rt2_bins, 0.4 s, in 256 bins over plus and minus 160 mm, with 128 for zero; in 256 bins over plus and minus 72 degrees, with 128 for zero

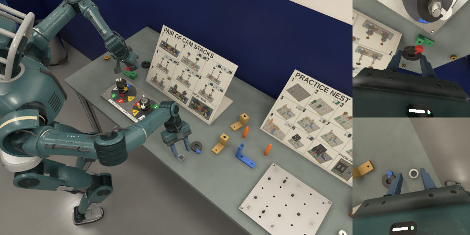R 551 -317 51, 11 -42 -90, -97 -25 -1, 47. L 468 169 131, 31 31 -90, -72 70 0, 49. Base. Camera 356 -829 1038, 19 56 -81, 95 -32 0

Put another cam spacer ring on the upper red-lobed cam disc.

0 128 128 128 128 128 128 146 129 81 136 128 128 55 165 128 128 128
